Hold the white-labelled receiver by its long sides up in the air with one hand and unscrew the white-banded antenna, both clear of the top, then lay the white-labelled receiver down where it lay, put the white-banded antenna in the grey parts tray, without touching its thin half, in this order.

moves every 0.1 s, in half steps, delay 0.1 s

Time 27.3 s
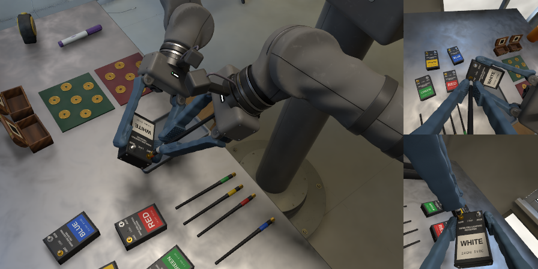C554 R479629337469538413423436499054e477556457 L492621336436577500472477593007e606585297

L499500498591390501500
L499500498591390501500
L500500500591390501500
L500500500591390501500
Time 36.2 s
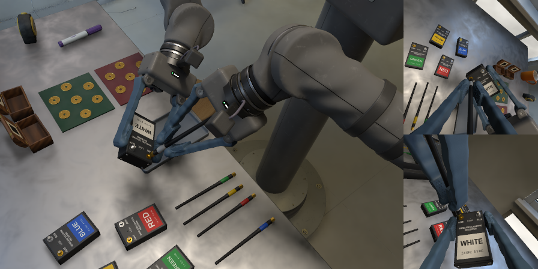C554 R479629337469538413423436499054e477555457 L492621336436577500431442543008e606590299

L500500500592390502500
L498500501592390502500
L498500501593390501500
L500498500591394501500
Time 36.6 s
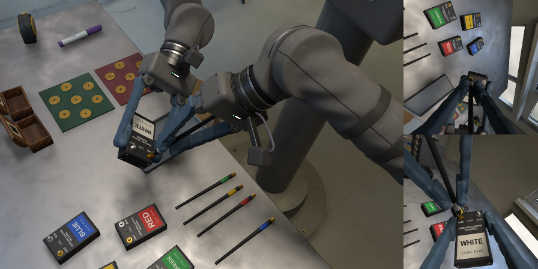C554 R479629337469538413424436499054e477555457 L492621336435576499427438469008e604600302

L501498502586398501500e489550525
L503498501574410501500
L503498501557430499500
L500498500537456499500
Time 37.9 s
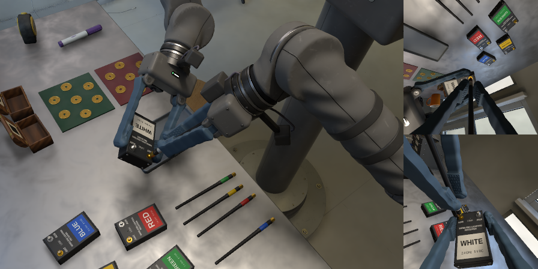C554 R479630337469538413423436499054e477556457 L492621335436576499470474408027e602610307

hold
L501500502498502501500
L500500500488512500500
L500502500475528501500
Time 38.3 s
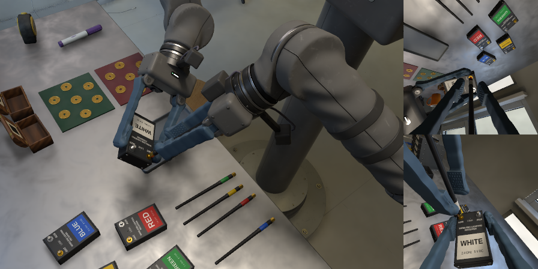C554 R479630337469538413423436499054e477556457 L492621336435576499467471410027e602609307

L498502501453554499500
L498502501436578500500
L499500498421596500500
L500500500414604499500
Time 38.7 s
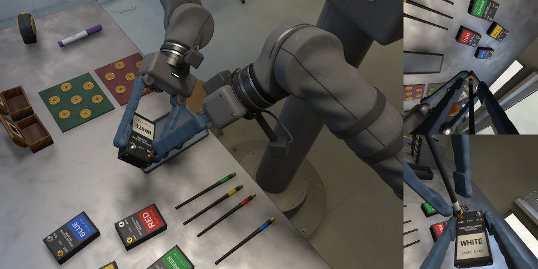C554 R479630337469538413423436499054e477556457 L492621336435576499433443452027e604603303

L499500498409608499500
L500502500409610499500
L500502500409610499500
L502500499409608499500
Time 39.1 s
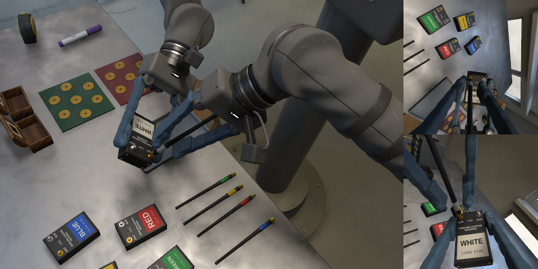C554 R479630337469538413423436499054e477556457 L492621336436577499426438525027e605593299

L500500500408608500500
L500498500408610500500
L500500500409610499500
L500500500409610499500
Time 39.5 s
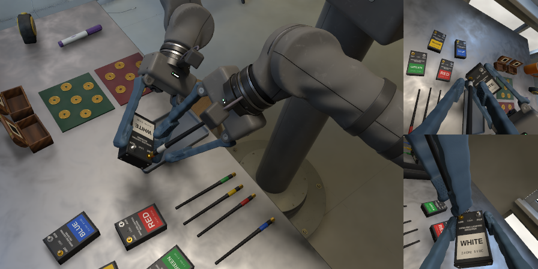C554 R479630337469538413423436499054e477556457 L492621336435576499473479594027e606585297

L502500499409608499500e504448491
L502500499409610499500
L500498500409610499500
L500500500409610499500
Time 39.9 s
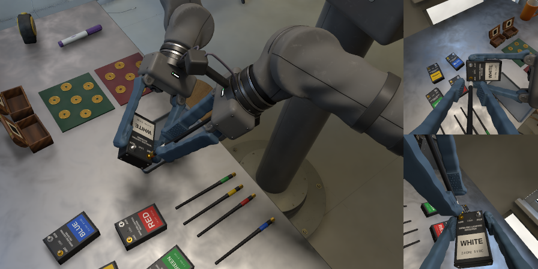C554 R479630337469538413423436499054e477556457 L492621336436576499530526592027e607576296

L500500500408610500500
L500500500408608500500
L500498500408608500500
L500498500409608499500
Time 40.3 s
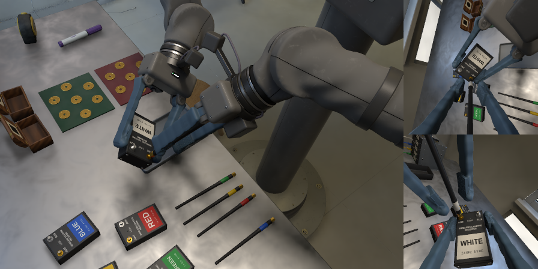C554 R479630337469538413423436499054e477556457 L492621336435576499572562530027e607569295

L500500500408610498500e497448502
L500500500408610498500
L500500500407610499500
L500500500409608499500
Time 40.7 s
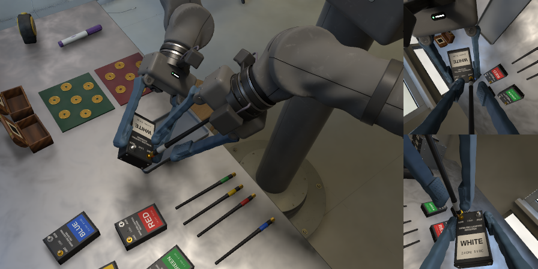C554 R479630337469538413423436499054e477556457 L492621336435576499560550438027e606561296

L500500500412604500500
L500500500418598499500
L502500499433578500500
L502500499451556499500
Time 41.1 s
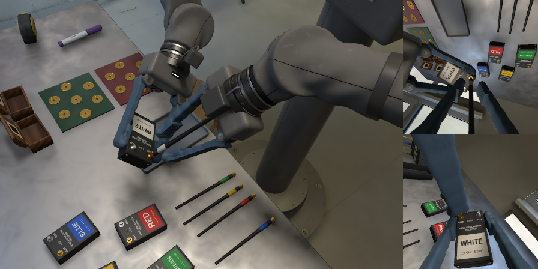C554 R479630337469538413423436499054e477556457 L492621336435576499514511402027e606554297

L500500500472532500500
hold
hold
hold
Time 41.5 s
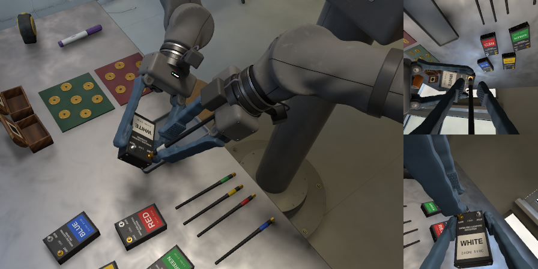C554 R479630337469538413423436499054e477556457 L492621336435576499504502400027e605552297

L500500500502500499473
hold
L500500500500500500500
hold
hold
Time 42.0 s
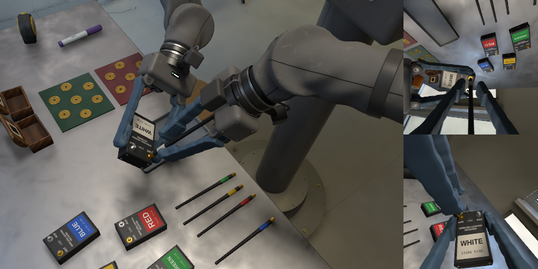C554 R479630337469538413423436499054e477556457 L492621336435576499504503400007e605552297

hold
L500500500502498499500
L500500500512486500500
L500500500525470499500
